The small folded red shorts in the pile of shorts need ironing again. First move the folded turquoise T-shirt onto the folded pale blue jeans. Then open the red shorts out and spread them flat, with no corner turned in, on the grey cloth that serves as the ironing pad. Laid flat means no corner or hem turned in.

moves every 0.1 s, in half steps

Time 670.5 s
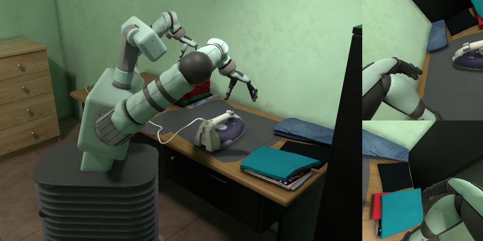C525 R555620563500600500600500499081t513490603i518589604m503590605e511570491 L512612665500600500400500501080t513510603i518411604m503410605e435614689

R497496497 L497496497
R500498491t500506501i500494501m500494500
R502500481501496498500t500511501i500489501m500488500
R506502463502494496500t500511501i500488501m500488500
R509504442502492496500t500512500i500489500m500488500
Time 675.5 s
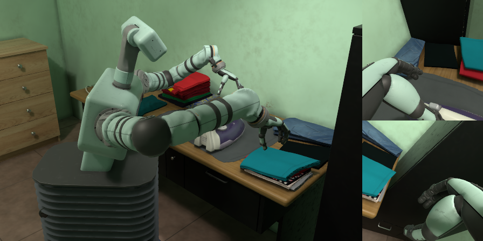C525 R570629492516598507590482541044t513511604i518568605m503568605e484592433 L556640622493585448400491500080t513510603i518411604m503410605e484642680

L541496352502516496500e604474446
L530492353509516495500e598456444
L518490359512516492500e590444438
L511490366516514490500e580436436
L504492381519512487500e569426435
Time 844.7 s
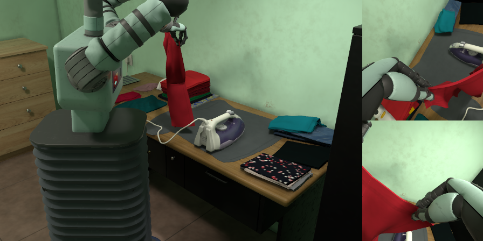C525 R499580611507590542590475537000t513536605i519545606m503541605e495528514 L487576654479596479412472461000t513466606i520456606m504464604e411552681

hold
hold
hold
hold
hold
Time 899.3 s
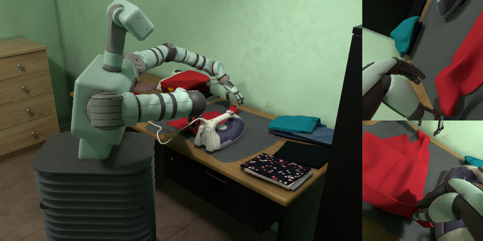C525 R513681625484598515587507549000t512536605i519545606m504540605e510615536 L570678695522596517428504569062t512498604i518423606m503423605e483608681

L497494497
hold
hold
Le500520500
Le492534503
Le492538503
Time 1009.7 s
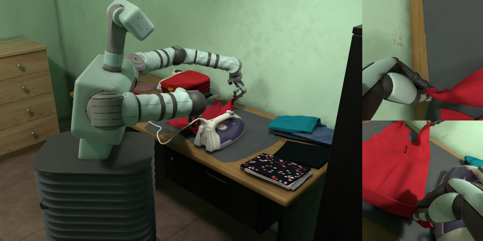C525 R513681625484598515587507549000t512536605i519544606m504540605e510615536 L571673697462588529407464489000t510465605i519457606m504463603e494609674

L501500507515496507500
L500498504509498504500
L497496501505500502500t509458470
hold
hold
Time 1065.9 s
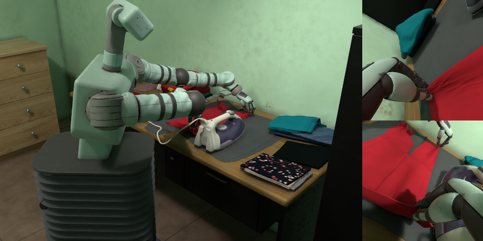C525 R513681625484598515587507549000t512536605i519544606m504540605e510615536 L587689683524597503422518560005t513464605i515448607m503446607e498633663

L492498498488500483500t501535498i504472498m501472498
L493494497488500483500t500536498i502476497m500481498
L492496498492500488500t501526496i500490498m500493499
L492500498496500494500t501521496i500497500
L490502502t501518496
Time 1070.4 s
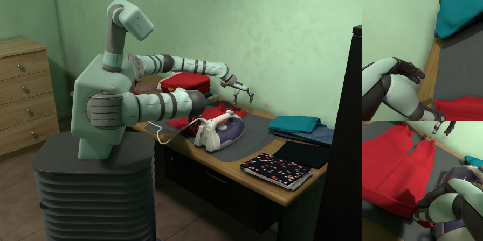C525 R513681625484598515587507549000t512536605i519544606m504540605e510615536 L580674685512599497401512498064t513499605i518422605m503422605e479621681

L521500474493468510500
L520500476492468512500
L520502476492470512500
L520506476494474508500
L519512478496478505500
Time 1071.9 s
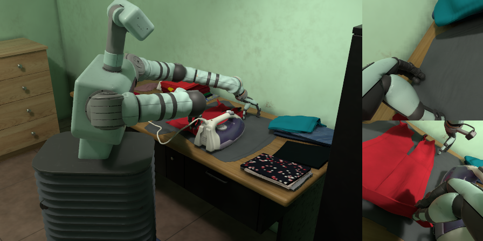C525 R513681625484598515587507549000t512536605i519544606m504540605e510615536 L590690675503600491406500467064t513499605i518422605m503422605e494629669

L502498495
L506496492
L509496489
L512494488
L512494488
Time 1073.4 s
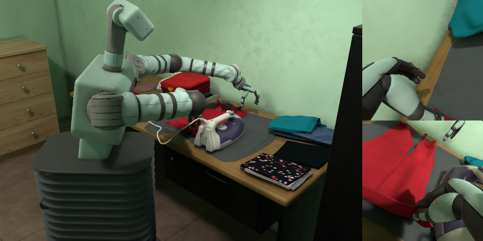C525 R513681625484598515587507549000t512536605i519544606m504540605e510615536 L586673680506600500406506466064t513499605i518422605m503422605e489619676

L478478514505500498500
L489486506
hold
hold
L496496498
Ri495467479
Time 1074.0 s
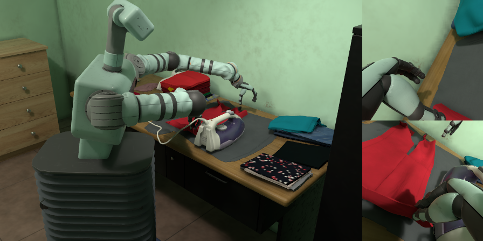C525 R513681625484598515587507549000t512536605i519544606m504540605e510615536 L584672681506600502406507467064t513499605i518422605m503422605e486617678

L495498498500496500500
L491502496499490502500
L485506495498480504500
L478512494498472504500
L476516495498468504500
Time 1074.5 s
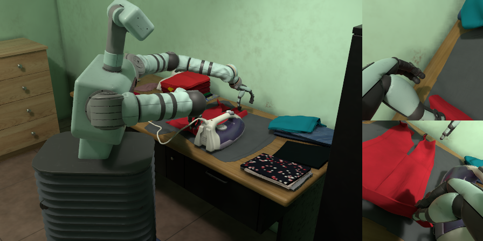C525 R513681625484598515587507549000t512536605i519544606m504540605e510615536 L581675681504600501413504451064t513499605i518422605m503422605e486618678

L474516495498466505500
L477516494498470505500
L481516493498476504500
L486516496499484502500
L493518497499492502500
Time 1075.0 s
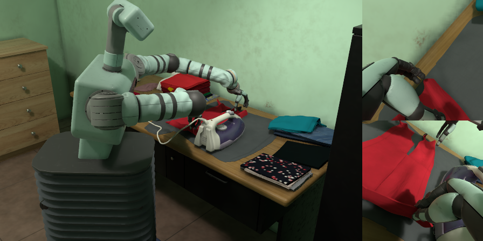C525 R513681625484598515587507549000t512536605i519544606m504540605e510615536 L576680680500600500426500433064t513499605i518422605m503422605e486620678

L496518498
L496516498
L496514500
L495510502
L492508503
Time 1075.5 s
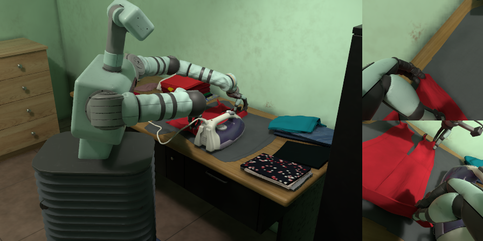C525 R513681625484598515587507549000t512536605i519544606m504540605e510615536 L576685680500600499426499432064t513499605i518422605m503422605e486622677

L492506503
L492506503
L492506503
L494508504
L495508502
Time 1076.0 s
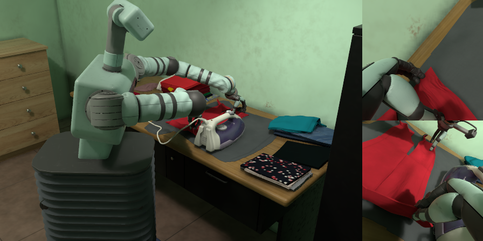C525 R513681625484598515587507549000t512536605i519544606m504540605e510615536 L574688682500600500426499432064t513499605i518422605m503422605e485623677

L496506500
L496504500
hold
L496498498
hold
hold
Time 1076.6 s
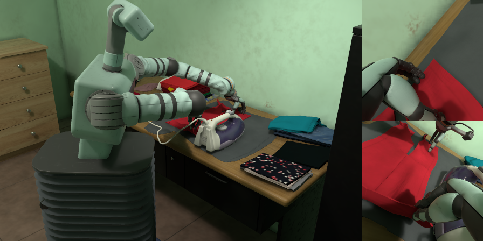C525 R513681625484598515587507549000t512536605i519544606m504540605e510615536 L574690682500600500426499432064t513499605i518422605m503422605e485624677

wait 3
L498498499
hold
hold
L498492499
L498486499m500500501
L498478499
L496470498
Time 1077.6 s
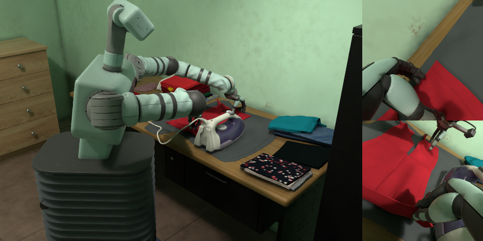C525 R513681625484598515587507549000t512536605i519544606m504540605e510615536 L574687682500600500426499432064t513499605i518422605m503422606e485623678

L496466498
L494464504502502501500m500500499
L486464516503504503500
L480464528505506504500
L474466538506508505500
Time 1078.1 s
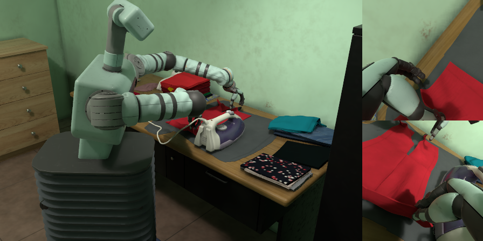C525 R513681625484598515587507549000t512536605i519544606m504540605e510615536 L571679687497600502424500435064t513499605i518422605m503422605e482618680

L468466547508510506500
L464470550508510506500
L463478551508510506500
L462488553508510506500
L462496555506508505500
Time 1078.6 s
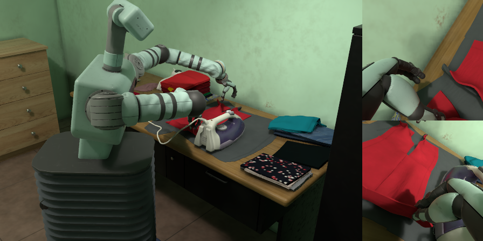C525 R513681625484598515587507549000t512536605i519544606m504540605e510615536 L561674702493599511418500443064t513499605i518422605m503422605e474611685

L460502554506508505500
L460504554506508505500
L462504553507506503500
L465502548505506502500
L473502536505506504500
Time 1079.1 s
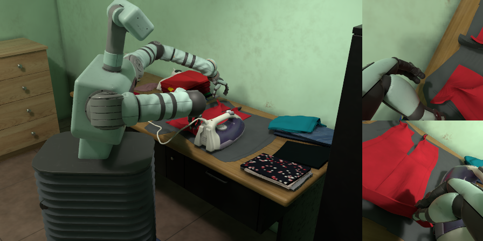C525 R513681625484598515587507549000t512536605i519544606m504540605e510615536 L552676717490598516414500448064t513499605i518422605m503422605e467607687

L481500522
L490498508
hold
hold
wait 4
L497502501501502498500
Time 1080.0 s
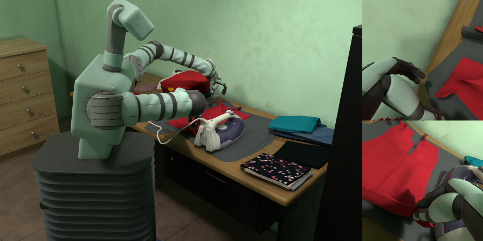C525 R513681625484598515587507549000t512536605i519544606m504540605e510615536 L550676719489598517414499449064t513499605i518422605m503422605e466606687

Ri495467479 L496510505501504498500e507508499
L494520508498508499500e505512498
L492526512498510499500e507520499
L493528510
L496522505500504500500
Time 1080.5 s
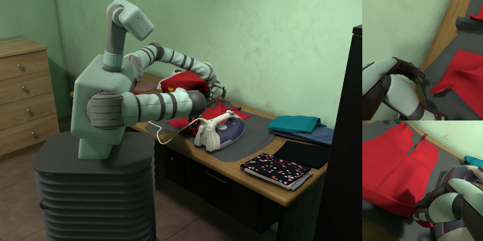C525 R513681625484598515587507549000t512536605i519544606m504540605e510615536 L550683722491598517411499454064t513499605i518422605m503422605e467609687

L496520500
L496518498
L496516498
L497516497
L497512497
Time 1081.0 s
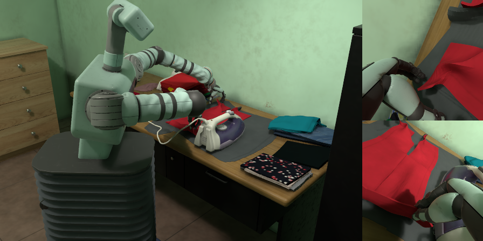C525 R513681625484598515587507549000t512536605i519544606m504540605e510615536 L549689722491598517411499455064t513499605i518422605m503422605e468613687

L497506497
L496500500
L493496501
L489496504
L486496507
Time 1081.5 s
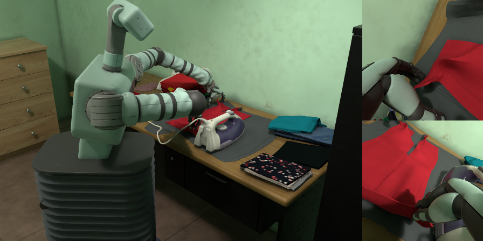C525 R513681625484598515587507549000t512536605i519544606m504540605e510615536 L548691723491598517411499455064t513499605i518422605m503422605e468614687

L486496507
L486496507
L486496507
L486496507
L487492505i499500501
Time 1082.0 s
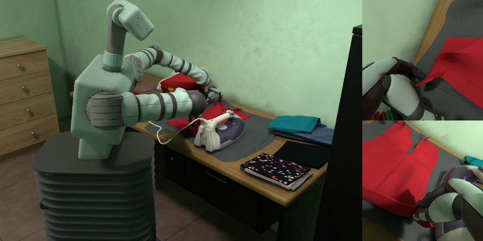C525 R513681625484598515587507549000t512536605i519544606m504540605e510615536 L545691726491598517411499455064t513499605i518422605m503422605e466612687

L489486504
L494476499
L497468497i500501500
L502462492
L506458487500496500500
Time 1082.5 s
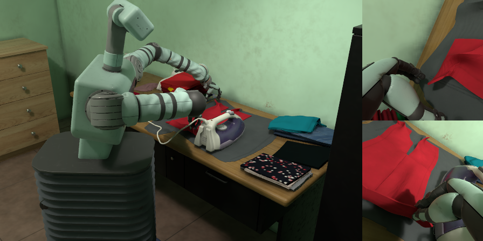C525 R513681625484598515587507549000t512536605i519544606m504540605e510615536 L544685726491598517411499455064t513499605i517423606m503422605e464608688

L513456482502492501500
L518456475502492501500
L517464477502494501500
L512474483502494501500
L504484491
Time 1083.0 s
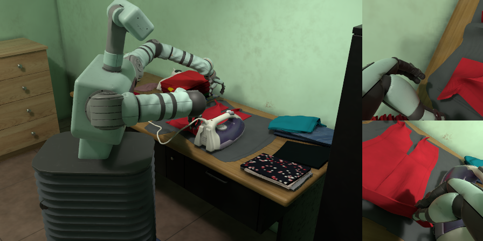C525 R513681625484598515587507549000t512536605i519544606m504540605e510615536 L549676721489598518414499449064t513499605i517423606m503422605e465605688

hold
hold
hold
L497496497501506498500t500495500i500503500m500505501
L498498495499514497500t500490500i500509500
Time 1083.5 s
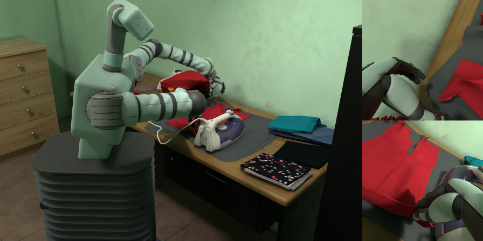C525 R513681625484598515587507549000t512536605i519544606m504540605e510615536 L549675721490598518412500452060t513497605i517424606m503424605e465604688

L495498496498522499500m500505500
L495498496499528502500t500496500i500503500m500505500
L496500494500532500500t500497500i500503500m500505500
L497500492498532499500t500497500m500502500
L496498494498532499500t501485498i500511499m500504499
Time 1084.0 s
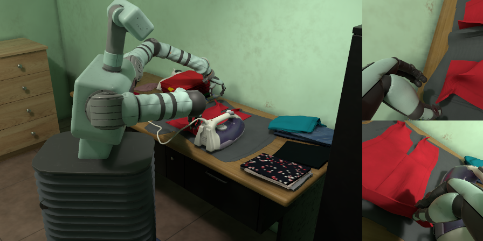C525 R513681625484598515587507549000t512536605i519544606m504540605e510615536 L549676720495598519403499478045t513489605i517432606m504431606e463603688

L496498494500534500500t500497500i500502500m500502500
L496500494500534500500t500502500i500499500m500501500
L496498494498532499500
L496498494498532499500
L496500494500534500500
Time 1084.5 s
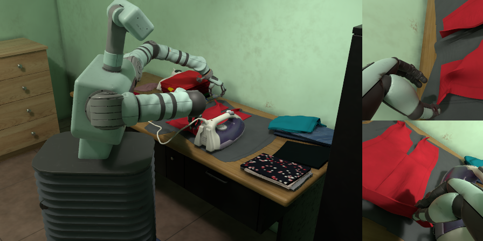C525 R513681625484598515587507549000t512536605i519544606m504540605e510615536 L548677719501598519400499509043t513488605i517433606m504432605e461607689

L496502494501530498500
L495506496501522498500
L495512496500514500500
L497516497
L499520497
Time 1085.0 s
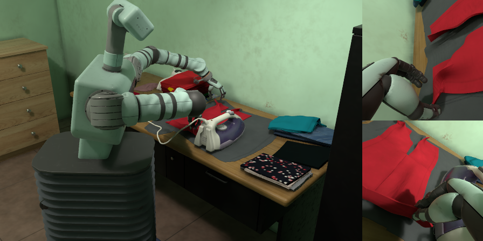C525 R513681625484598515587507549000t512536605i519544606m504540605e510615536 L548681718504598518403500523043t513489604i517433606m504432605e462613688

L499520497
L499518497
L502512496
L502508496
L501504498
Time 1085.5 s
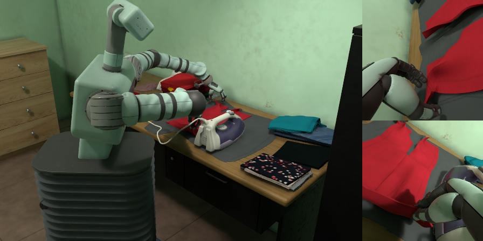C525 R513681625484598515587507549000t512536605i519544606m504540605e510615536 L549686718504598518403500523043t513489604i517433606m504432605e463617688

hold
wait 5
Ri495467479
Lt500495500i500505500m500505500
L497496497
Lt500495500i500506500m500505500
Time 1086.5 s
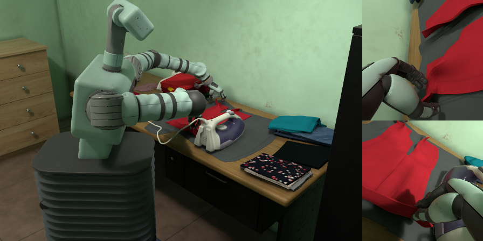C525 R513681625484598515587507549000t512536605i519544606m504540605e510615536 L549686718504598518403500523036t513485605i517437606m504436605e463618688

Lt500496500i500506500m500505500
Lt500496500i500507500m500505500
Lt500496500i500507500m500505500
Lt500496500i500507500m500505500
Lt500496500i500507500m500505500
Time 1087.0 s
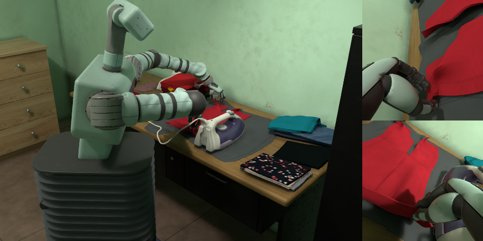C525 R513681625484598515587507549000t512536605i519544606m504540605e510615536 L549686718504598518403500523022t513480605i517446606m504443605e463618688

Lt500495500i500507500m500505500
Lt500495500i500507499m500505500
Lt500495500i500508499m500505500
Lt500495500i500507499m500505500
Lt500495500i500505500m500505500
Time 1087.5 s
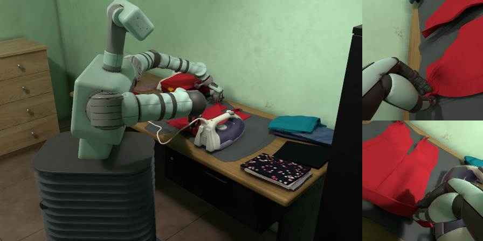C525 R513681625484598515587507549000t512536605i519544606m504540605e510615536 L549686718504598518403500523007t513473605i517456605m504451605e463618688

Lt500495500i500505499m500505500
Lt500494500i500505499m500506500
Lt499493500m500506500
Lt500492499m500506499
Lt500496499i500503499m500506499
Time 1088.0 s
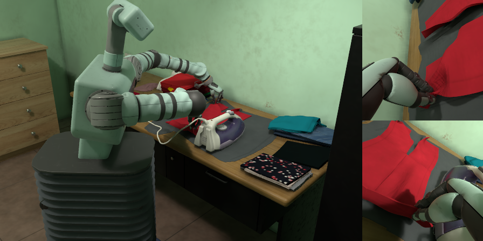C525 R513681625484598515587507549000t512536605i519544606m504540605e510615536 L549686718504598518403500523002t513472606i518457606m503457606e463618688

Lt501479493i499513495m500506497
Lt504464482i497523488m501511493
Lt507453469i495530480m501515490
Lt507453469i493530480
L496496498
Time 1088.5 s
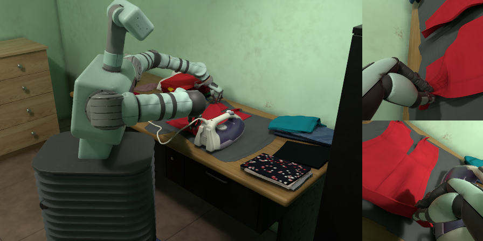C525 R513681625484598515587507549000t512536605i519544606m504540605e510615536 L549686718504598518403500523000t513470606i519458606m504460605e463618688

L496498498m501513491e510498498
L496500498e508502497
hold
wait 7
L497496497
hold
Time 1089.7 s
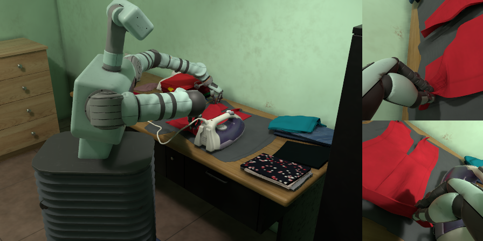C525 R513681625484598515587507549000t512536605i519544606m504540605e510614536 L549687718504598518403500523000t513470605i519458606m504460605e464617688

L499494497
hold
L499494497
hold
L499492497
hold
